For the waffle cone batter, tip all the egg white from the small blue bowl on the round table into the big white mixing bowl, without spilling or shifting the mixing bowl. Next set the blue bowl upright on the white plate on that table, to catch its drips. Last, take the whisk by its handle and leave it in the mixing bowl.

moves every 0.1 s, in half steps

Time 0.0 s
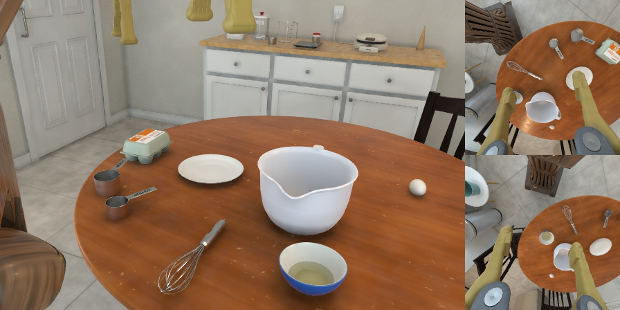C524 R498510359500600500461500592100e483478287 L450528450499600499462501592100e441474373

R497500497 L497500497
R497498497 L506510491500498498500
L525528483501496496500
L546552470499492494500
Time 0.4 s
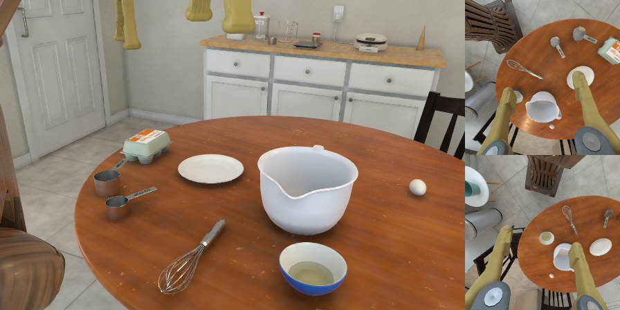C524 R498510359500600500461500592100e483478287 L453531448500600499460501592100e442474372

L565570460500488492500
L577584452501486488500e563540478
L582590449499484485500e559540477
L584592450500482484500e541528485
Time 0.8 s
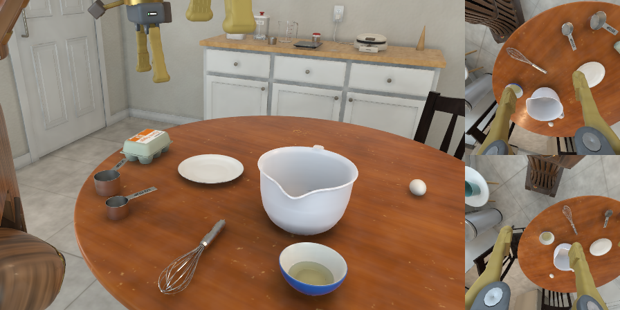C524 R498510359500600500461500592100e483478287 L466545441507600499453504588100e449478366

L584592450500480484496e517512496
L584594450500478482500e502502509
L584592448500478482489e499498522
L586592448500478482500e500500537
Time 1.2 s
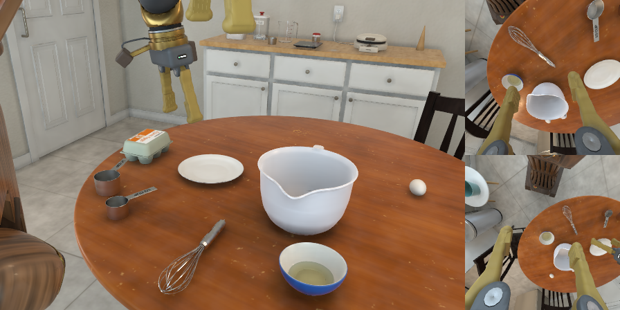C524 R498510359500600500461500592100e483478287 L479560434515599500444508582087e448478363

L588592451501478480486e512506544
L588592451501478480500e529520544
L585594452501478480484e539528550
L585594452499478479500e547536554
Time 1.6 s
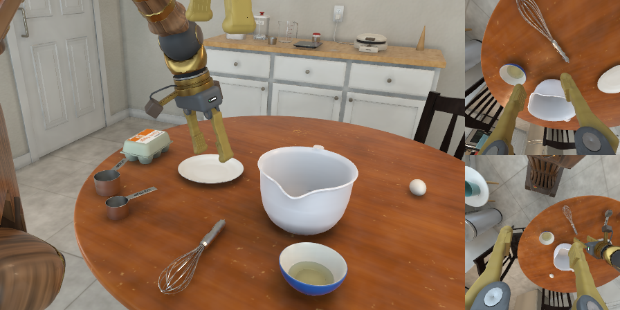C524 R498510359500600500461500592100e483478287 L496578425526596504434515574060e447477368

L585596452499478479487e557546555
L585596454500480482500e568558551
L582598456500480482495e574568552
L581600460500482484500e574576561
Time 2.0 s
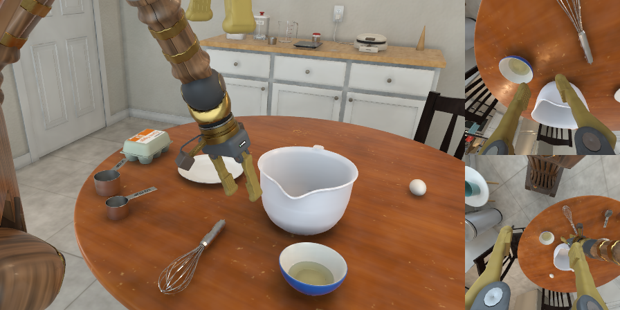C524 R498510359500600500461500592100e483478287 L511595417535593508427522565046e454483375

L576602465499482485500
L564596472499484487500
L548584480500488490500
L529560490500492492500
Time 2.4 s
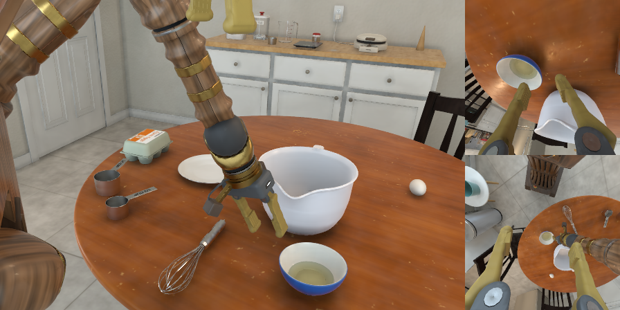C524 R498510359500600500461500592100e483478287 L523610412539591510424526559046e460493390

L511534498
hold
hold
hold
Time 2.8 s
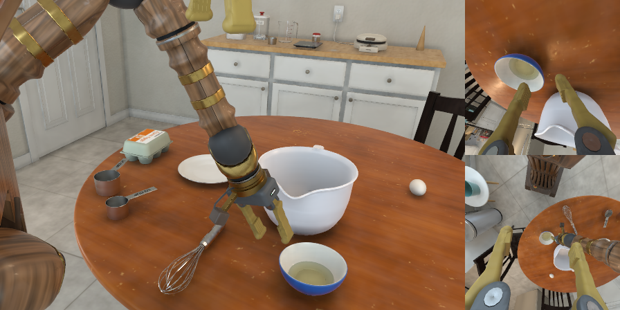C524 R498510359500600500461500592100e483478287 L525613412541591511423528558046e460497398

hold
hold
hold
L486508497
L484508496
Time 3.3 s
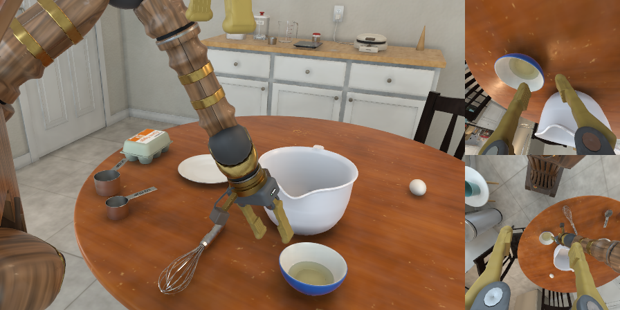C524 R498510359500600500461500592100e483478287 L525613412541591511424528558046e459497398

L484508496
hold
hold
L500528500
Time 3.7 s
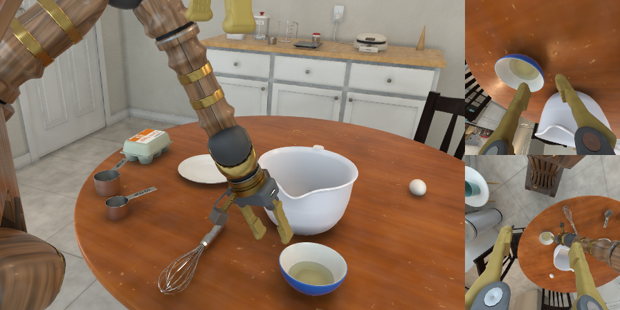C524 R498510359500600500461500592100e483478287 L525613412541591511424528558046e459497399

L513550505
L521568507
L521570507
L512558503
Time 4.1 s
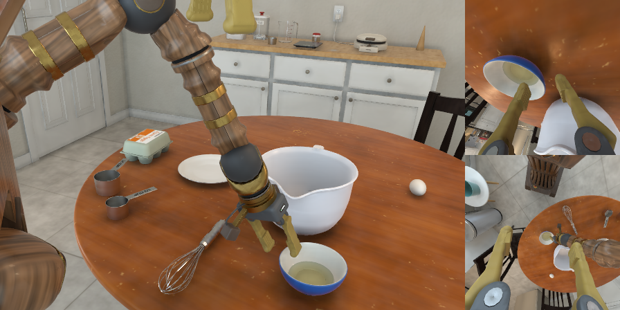C524 R498510359500600500461500592100e483478287 L530623414541591511423528558046e465505400

R495500497 L503544503
L496526501
hold
hold
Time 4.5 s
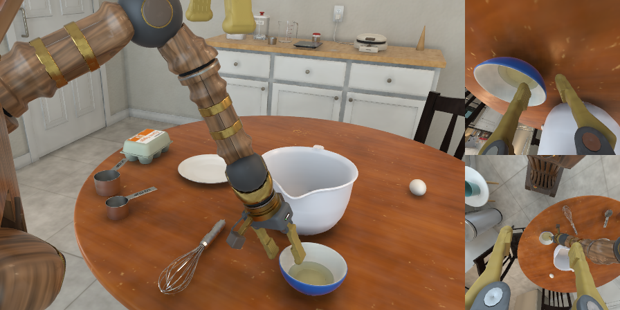C524 R498510359500600500461500592100e483478287 L532626414541591511424528558046e467510401

L482506498500498500460
L482506498500498500460
L482508498500498500460
L484508498500500500475
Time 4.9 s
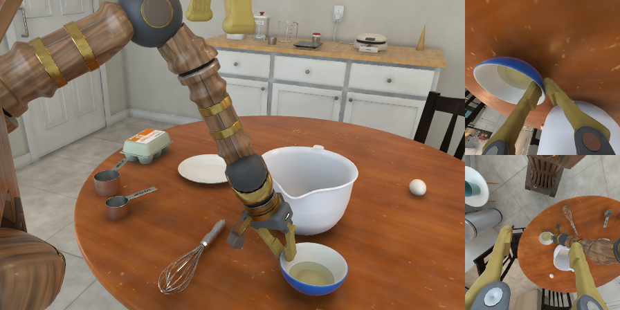C524 R498510359500600500461500592100e483478287 L532626414541591511423528558004e467510401

hold
hold
hold
hold
L484486496
